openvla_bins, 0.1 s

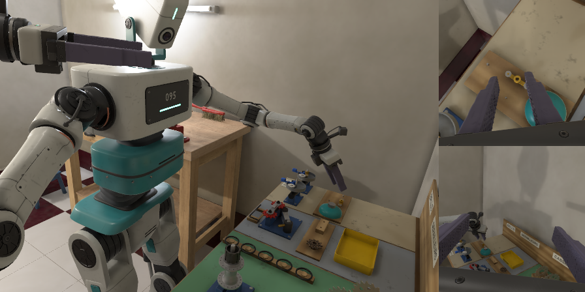R -140 -162 518, 93 0 36, 33 40 -85, 128. L 437 139 1085, 49 78 39, 15 36 -92, 40. Base. Camera 580, 6 -93 -35

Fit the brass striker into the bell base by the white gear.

128 128 128 128 128 128 255 132 137 130 128 129 129 80 128 128 128
